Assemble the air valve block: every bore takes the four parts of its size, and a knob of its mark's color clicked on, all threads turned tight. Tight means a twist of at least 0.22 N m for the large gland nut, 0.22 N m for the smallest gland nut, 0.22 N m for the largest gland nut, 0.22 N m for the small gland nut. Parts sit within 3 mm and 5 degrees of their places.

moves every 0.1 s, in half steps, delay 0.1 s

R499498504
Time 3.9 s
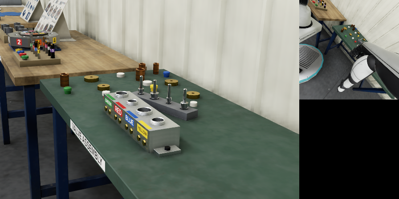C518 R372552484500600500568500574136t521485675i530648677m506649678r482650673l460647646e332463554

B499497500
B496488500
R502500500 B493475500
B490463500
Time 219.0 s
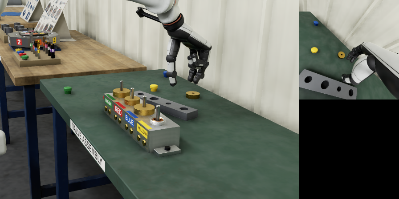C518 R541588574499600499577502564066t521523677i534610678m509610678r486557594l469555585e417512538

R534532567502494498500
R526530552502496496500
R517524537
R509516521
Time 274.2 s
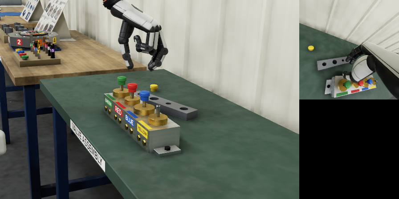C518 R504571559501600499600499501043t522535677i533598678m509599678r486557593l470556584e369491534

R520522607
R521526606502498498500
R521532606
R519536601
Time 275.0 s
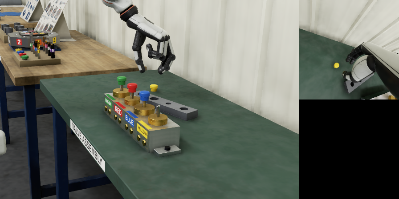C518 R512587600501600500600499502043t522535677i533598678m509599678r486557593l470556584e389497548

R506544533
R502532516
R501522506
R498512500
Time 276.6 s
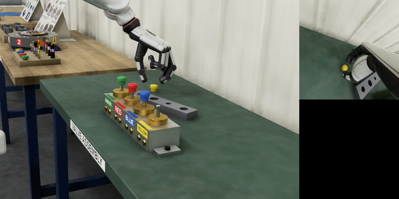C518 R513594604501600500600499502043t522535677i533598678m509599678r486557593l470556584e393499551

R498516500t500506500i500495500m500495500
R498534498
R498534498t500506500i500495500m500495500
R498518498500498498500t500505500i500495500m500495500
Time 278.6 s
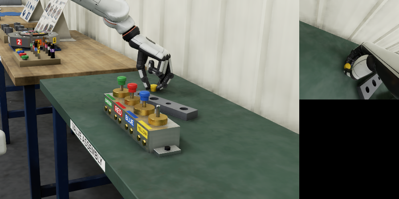C518 R513601603502600500600498503018t521547676i534587678m508586677r486558582l470558574e394500551

R497488490m500492497r499502498l500501498
R497480475t502518495i499489497
R497472459r499502499
R498464437i498489497r500502499
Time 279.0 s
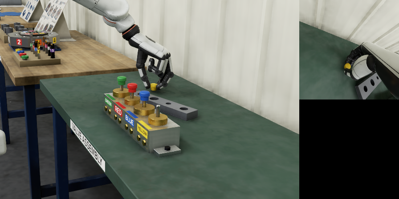C518 R513598600502600500600498503018t521548676i534587678m508586677r486560580l469559572e392498549

R498462419t502519494
R500460409500502500500
R498460405t503521493i498488496m500491496
R499458401t503522493
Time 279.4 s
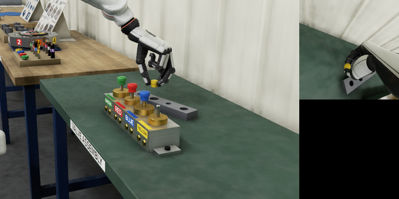C518 R513591582502600500600498502018t521548676i534587678m508586677r486561579l469559572e385495542

R499462401
R499464397
R497466399500502502500
R497466399
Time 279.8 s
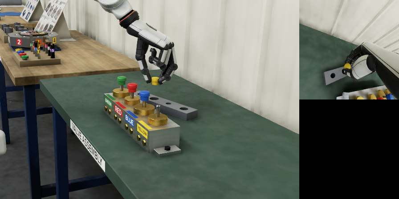C518 R513582558502600501600498502017t521548676i534587678m509586677r486561579l469559572e380493536

R499466397
R499466399
R499470399
R497472399
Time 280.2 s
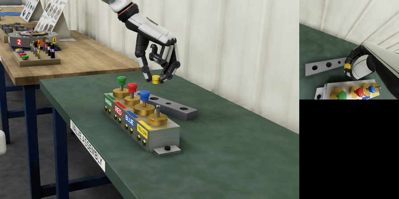C518 R514576538502600501600498501017t521548676i534587678m509586677r486561579l469559572e378492532

R499474397
R497476397
R497478395498502500500
R499482397
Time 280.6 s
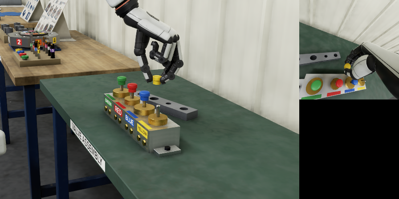C518 R514570512502600500600498501017t521548676i534587678m509586677r486561579l469559572e379493528

R499486399500502500500
R498494405
R499502415
R499512433
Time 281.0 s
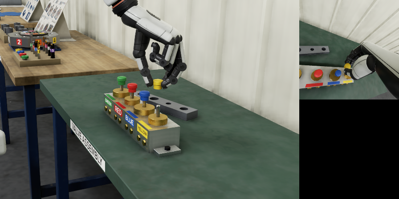C518 R514568494502600501600498500017t521548676i534587678m509586677r486561579l469559572e384495523

R498518453
R497518475
R499514492
R498510500
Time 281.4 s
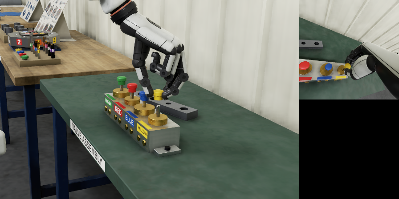C518 R514572485502600501600498500017t521548676i534587678m509586677r486561579l469559572e386496520

hold
R498500502
hold
hold
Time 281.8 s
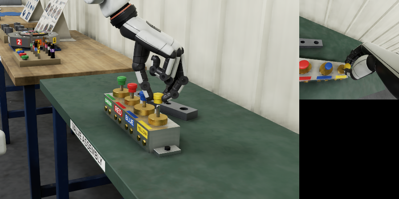C518 R514573485502600500600498500017t521548676i534587678m509586677r486561579l469559572e386496520

hold
hold
hold
R498500504
Rt504521493i497487495
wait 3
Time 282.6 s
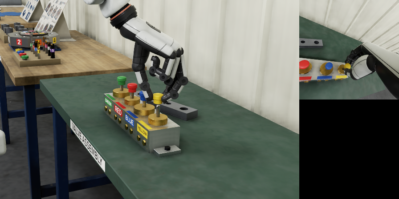C518 R514574485502600500600498500018t521548676i533587678m509586677r486561579l469559572e386495521

R500500502
R500504502
R500508502
R498510502
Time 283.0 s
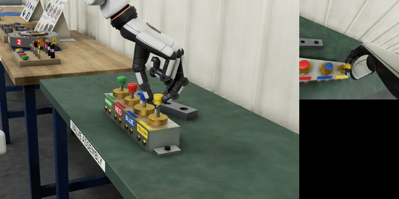C518 R514575485501600500600499500018t521548676i533587678m509586677r486561579l469559572e386496521

R498510502
R498510502
R498512502
R498514502i498487496m500492498
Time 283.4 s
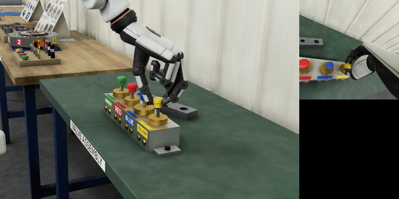C518 R514577485502600500600498500017t521548676i533587678m509586677r486561579l469559572e387496520

R498510502
R498514502
R498518502
R498522502
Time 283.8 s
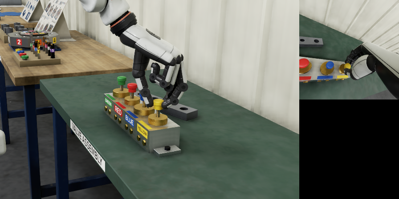C518 R514578485503600500600497500017t521548676i534587678m509586677r486561579l469559572e387496520

R498526502
R498526504
R500500502500500502500t502522493i498489497m499491496
hold
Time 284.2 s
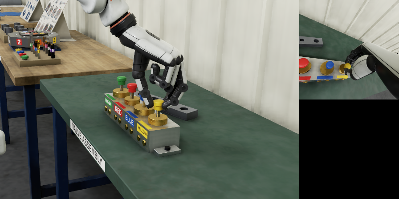C518 R515578485502600500600498500017t521548676i534587678m508586677r486561579l469559572e387496520

R498502502
hold
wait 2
Rt502513496i499493498m500495498
R498502502500498502500t500502500i500499500m500499500
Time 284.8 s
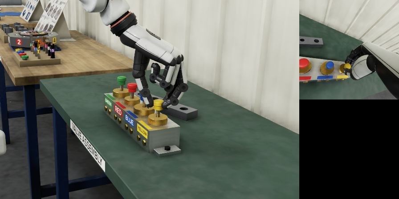C518 R514578485502600500600498500018t521548676i534587678m508586677r486561579l469559572e387496520

Rt500499500i500501500m500501500
R498500502500498500500t500499500i500502500m500501500
R498496502t500499500i500502500m500502500
R498488502t500498500i500502500m500503500
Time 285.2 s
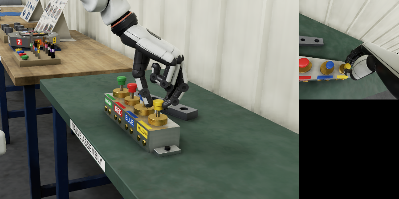C518 R514578485502600500600498502022t521545677i534589678m508587677r486561579l469559572e387496520

R498470502t500492500i500507500m500508500r500498503l501498503
R496452499t500487500i500512500m500513500r500496505l500498504
R485438494t501484500i500515500m501516500r500496506l501497508
R469430488t501488500r500499508l500499506
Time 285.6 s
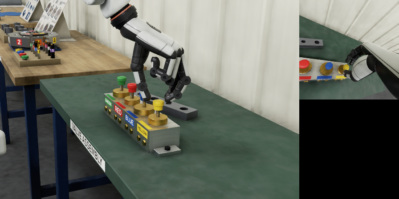C518 R514571485502600500600498502043t521535677i534599678m508599677r486558584l469557575e385495521

R458426482r500500506l501499503
R452434480r500501505l501500502
R456448480r500500503l501500502
R464458485r500500503l500500503
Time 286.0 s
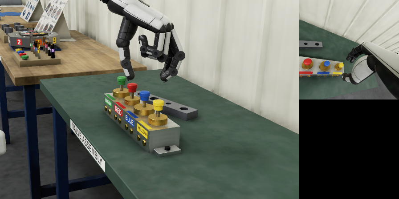C518 R504555480503600500600497502060t522526677i534607678m509607677r486558592l470556582e378493523

R477472491
R486480496l500500502
R494490499
R498494500l501500501
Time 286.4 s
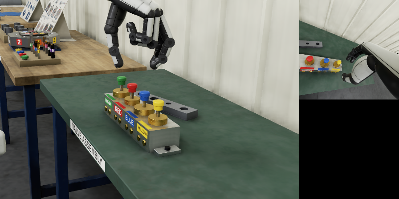C518 R501551479502600500600498502060t522526677i534607678m509607677r486557594l469556584e376493523

hold
hold
hold
hold
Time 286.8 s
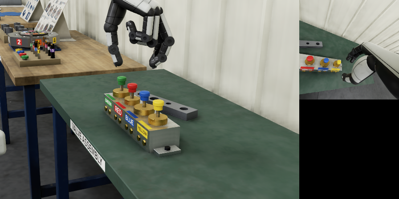C518 R501551479502600500600498502060t522526677i534607678m509607677r486557594l470556585e376493523

hold
hold
hold
hold
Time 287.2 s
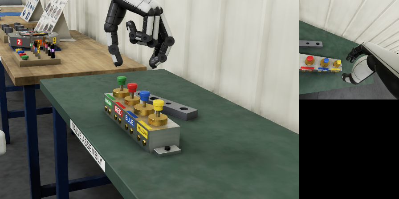C518 R501551479502600500600498502060t522526677i534607678m509607677r486557594l470556585e376493523

hold
hold
hold
hold
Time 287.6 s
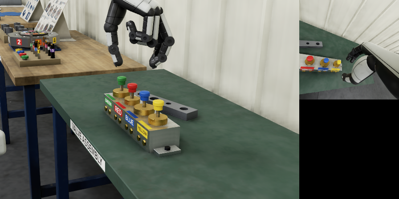C518 R501551479502600500600498502060t522526677i534607678m509607677r486557594l470556585e376493523

done
